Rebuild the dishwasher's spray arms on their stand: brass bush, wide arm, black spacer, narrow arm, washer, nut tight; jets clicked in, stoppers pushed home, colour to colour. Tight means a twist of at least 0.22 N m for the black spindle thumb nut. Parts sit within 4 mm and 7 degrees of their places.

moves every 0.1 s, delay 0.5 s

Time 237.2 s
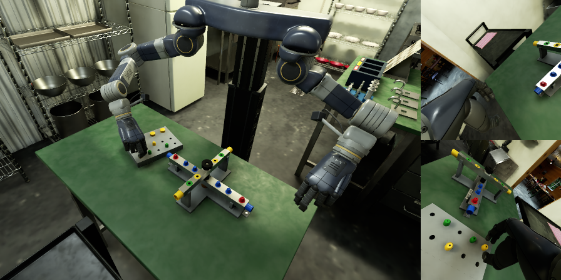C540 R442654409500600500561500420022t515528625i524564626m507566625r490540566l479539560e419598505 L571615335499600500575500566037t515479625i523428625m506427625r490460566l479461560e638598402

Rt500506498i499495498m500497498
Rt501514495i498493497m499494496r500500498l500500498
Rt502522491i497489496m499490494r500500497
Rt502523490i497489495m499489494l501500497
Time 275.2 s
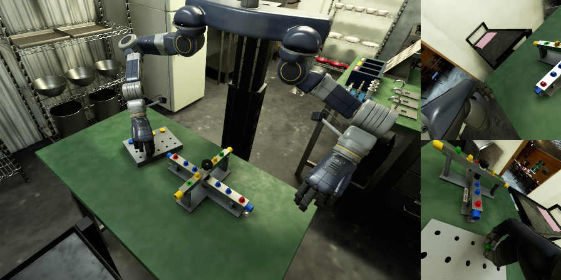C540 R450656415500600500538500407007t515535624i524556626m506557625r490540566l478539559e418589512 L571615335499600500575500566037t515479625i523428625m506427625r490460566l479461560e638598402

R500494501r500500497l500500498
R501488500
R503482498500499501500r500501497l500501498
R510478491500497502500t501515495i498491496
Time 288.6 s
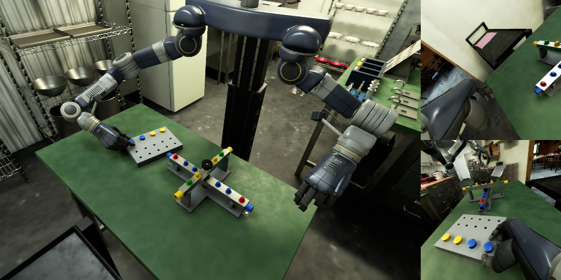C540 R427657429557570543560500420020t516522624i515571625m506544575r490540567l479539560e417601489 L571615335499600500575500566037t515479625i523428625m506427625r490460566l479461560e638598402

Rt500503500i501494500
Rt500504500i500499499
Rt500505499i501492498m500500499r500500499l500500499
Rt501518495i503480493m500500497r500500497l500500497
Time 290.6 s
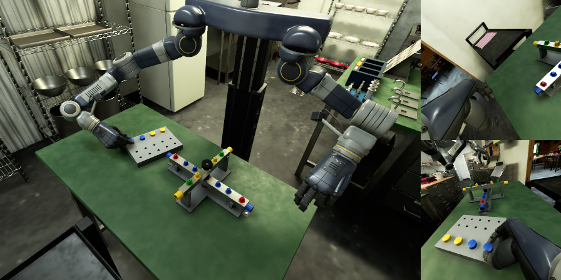C540 R427654429557570543560500420008t515530624i515561626m506544564r490541557l478541551e417600489 L571615335499600500575500566037t515479625i523428625m506427625r490460566l479461560e638598402

R511496498493487507500
R512497498492486507500
R511498498491485506500
R511498498491485506500
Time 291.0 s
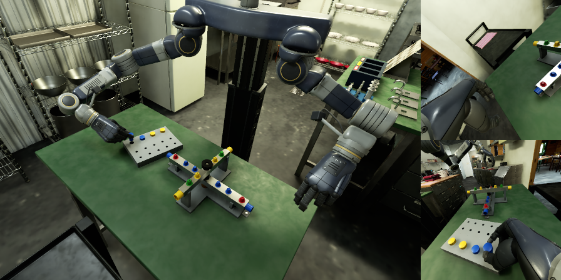C540 R428647429550574545567500426009t515529624i516562626m506545563r490543556l478542551e415596491 L571615335499600500575500566037t515479625i523428625m506427625r490460566l479461560e638598402

R511499499491486505500e498495496
R511499499491486505500
R511500499490485505500
R511500499490485504500
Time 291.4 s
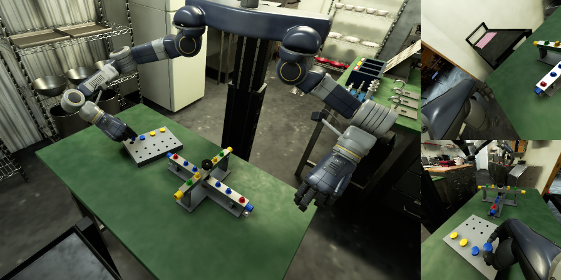C540 R432646427532584545582499442009t515529624i516562626m506545563r490543556l478542551e414595489 L571615335499600500575500566037t515479625i523428625m506427625r490460566l479461560e638598402

R510499499490485503500
R510499499489485502500
R511500500489486501500
R510501500489486501500e500500500
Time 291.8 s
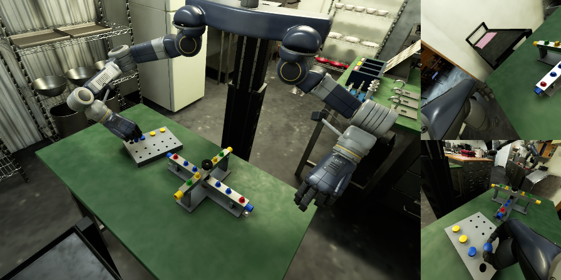C540 R437646426515592537593500463009t515529624i516562626m506545563r490543556l478542551e414593489 L571615335499600500575500566037t515479625i523428625m506427625r490460566l479461560e638598402

R509500500489486501500
R509500500490485501500t503515496
R510501500490485500500
R510501499489485499500
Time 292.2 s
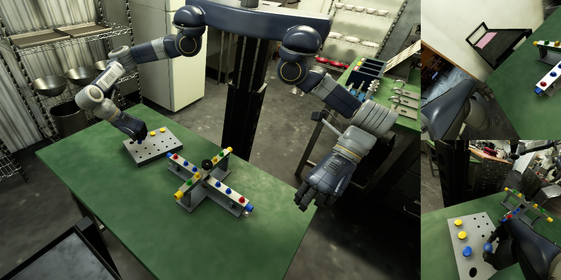C540 R440646425505596526598500482009t515529624i516562626m506545563r490543556l478542551e414594488 L571615335499600500575500566037t515479625i523428625m506427625r490460566l479461560e638598402

R508501499489486498500
R508501500490486497500
R509501500490485497500e501502501
R508501500490485497500
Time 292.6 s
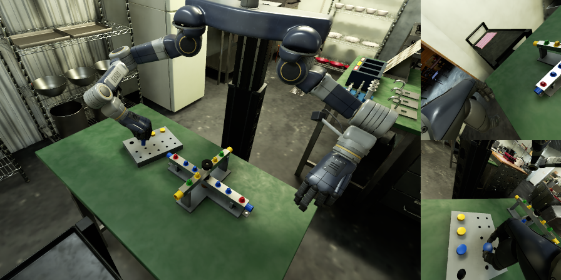C540 R445647424499600508600500508009t516529624i516561626m506545563r490543556l478542551e414595489 L571615335499600500575500566037t515479625i523428625m506427625r490460566l479461560e638598402

R508501500490486496500
R508502499490486495500
R508503499490485495500
R508504499491485495500
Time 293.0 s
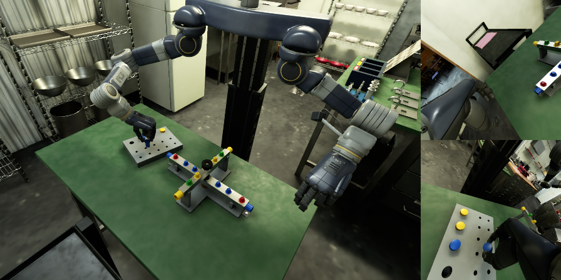C540 R448648423502600494596500528009t516529624i516561626m506545563r490543556l478542551e415597490 L571615335499600500575500566037t515479625i523428625m506427625r490460566l479461560e638598402

R508504499492485494500
R507505499492485493500e501504495
R508506498492486493500
R508506498493487493500
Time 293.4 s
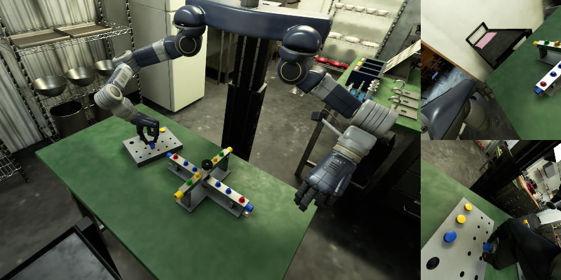C540 R452649421513597478586500551009t516529624i516561626m506545563r490543556l478542551e417600490 L571615335499600500575500566037t515479625i523428625m506427625r490460566l479461560e638598402

R507506498495489494500
R506506498496492496500
R507505497497494497500
R507503496498497498500
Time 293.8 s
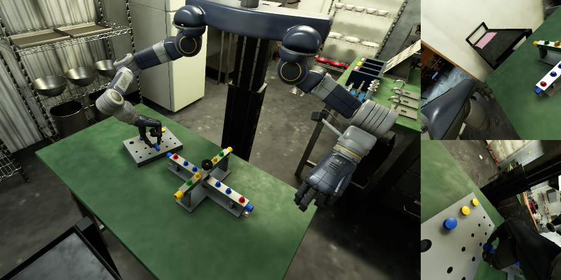C540 R457651420528591471572500569009t516529624i516561626m506545563r490543556l478542551e418603488 L571615335499600500575500566037t515479625i523428625m506427625r490460566l479461560e638598402

R506501497
R505500498
hold
hold
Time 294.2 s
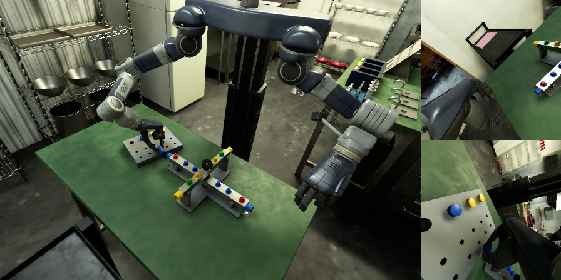C540 R460653418538587469563500578009t516529624i516561626m506545563r490543556l478542551e419605486 L571615335499600500575500566037t515479625i523428625m506427625r490460566l479461560e638598402

hold
R502500500
R504500499
R505500498
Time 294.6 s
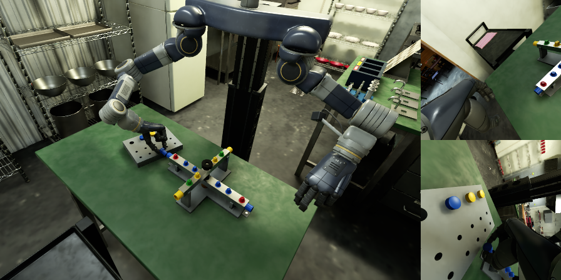C540 R462654417540586469561500579009t516529624i516561626m506545563r490543556l478542551e420606484 L571615335499600500575500566037t515479625i523428625m506427625r490460566l479461560e638598402

R505499498
R503497499
R501495500499500499500
R500498501496499495500e501502505
R500503501492500490500
